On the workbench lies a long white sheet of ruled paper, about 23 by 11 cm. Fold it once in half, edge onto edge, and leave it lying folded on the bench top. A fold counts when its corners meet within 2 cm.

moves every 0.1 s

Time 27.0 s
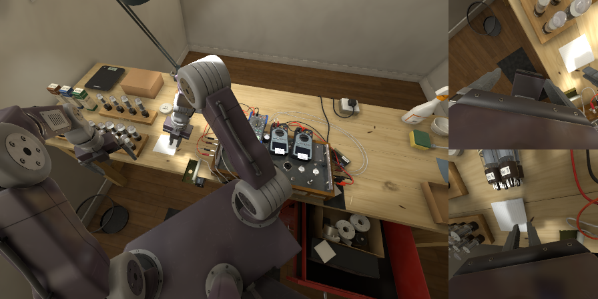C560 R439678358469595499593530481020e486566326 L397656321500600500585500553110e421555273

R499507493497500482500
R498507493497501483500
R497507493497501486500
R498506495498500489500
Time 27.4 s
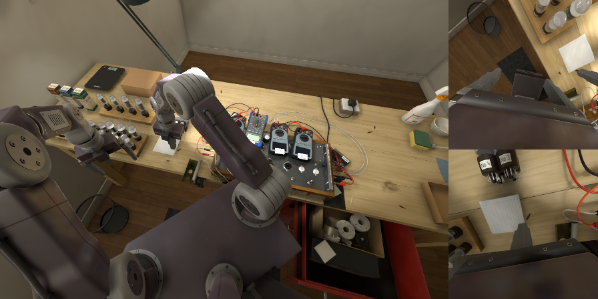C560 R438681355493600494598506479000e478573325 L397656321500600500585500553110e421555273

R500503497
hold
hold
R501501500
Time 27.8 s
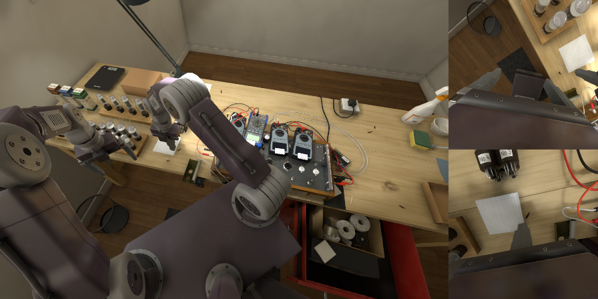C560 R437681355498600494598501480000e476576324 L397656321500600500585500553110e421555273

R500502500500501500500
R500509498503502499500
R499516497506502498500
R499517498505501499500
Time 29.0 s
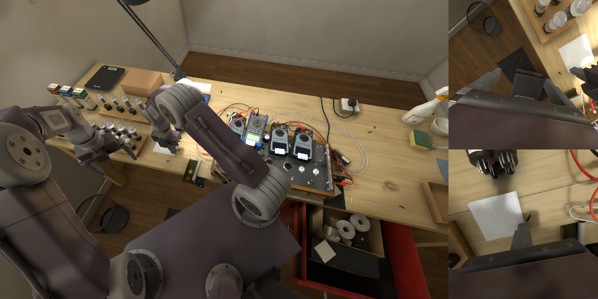C560 R437688354500600500597500477000e473578323 L397656321500600500585500553110e422555273

R505487517
R508492526
R508499530
R507506527
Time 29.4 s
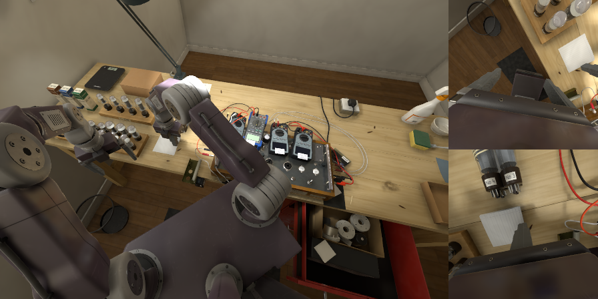C560 R439684364500600500597500477000e476580328 L397656321500600500585500553110e421555273

R506509520
R504511510
R502511503
R501510500
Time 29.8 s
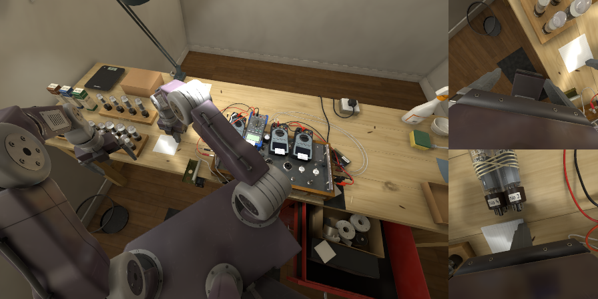C560 R440688370500600500597500477000e476585331 L397656320500600500585500553110e421555273

R500507500
R500505500
hold
hold
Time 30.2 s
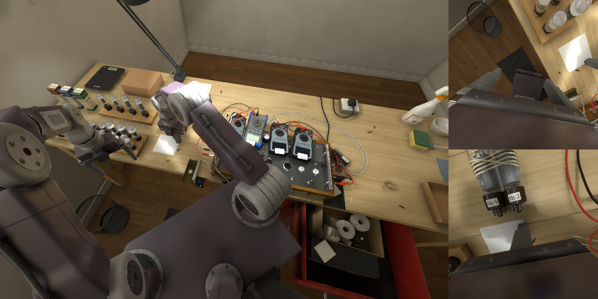C560 R440690370500600500597500477000e476586332 L397656321500600500585500553110e421555273

R501497499
R502489498500500500540
R504474496500500500540
R507463493500500500540
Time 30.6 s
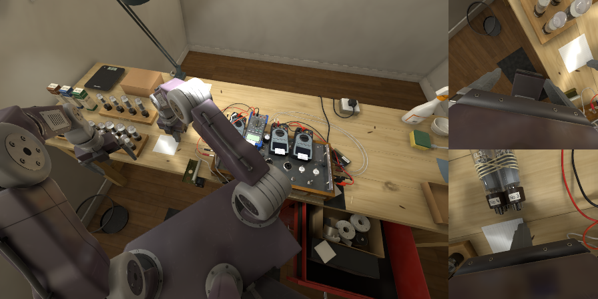C560 R441684369500600500597500477000e477582330 L397656320500600500585500553110e422555272

R512460488500500500540
R515464484500500500540
R514475485499500500540
R511486489499500500540
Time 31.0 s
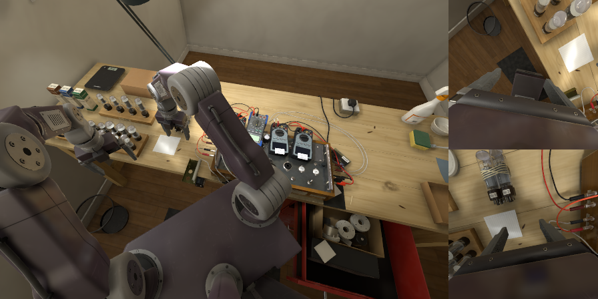C560 R446669364499600500597501477080e482568324 L397656321500600500585500553110e421555273

R506495494
hold
R501501500500500499500
hold
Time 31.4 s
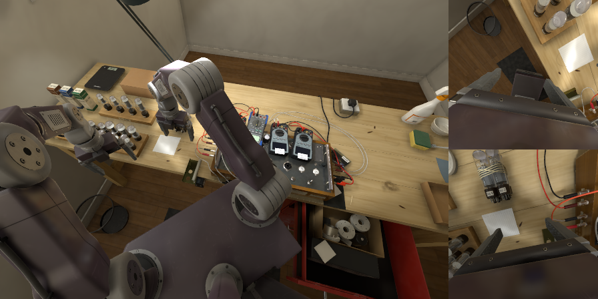C560 R447668362500600500597500477110e483566323 L397656321500600500585500553110e421555273

hold
hold
hold
hold
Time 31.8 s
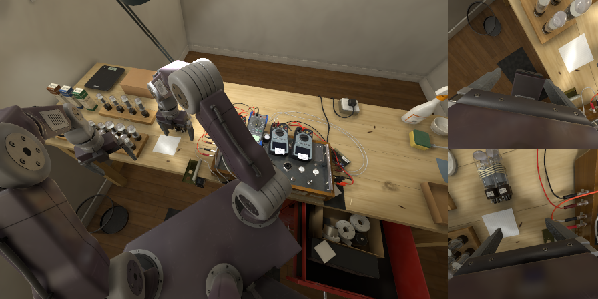C560 R447668362500600500597500477110e483566323 L397656321500600500585500553110e421555273

hold
hold
hold
hold
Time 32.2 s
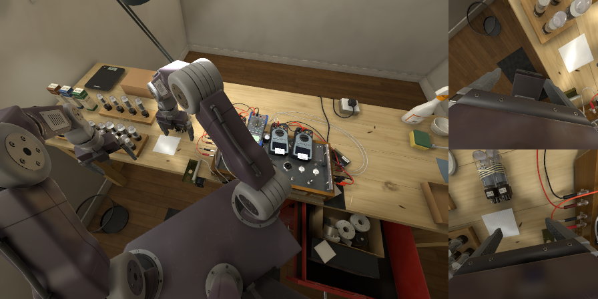C560 R447668362500600500597500477110e483566323 L397656321500600500585500553110e421555273

done
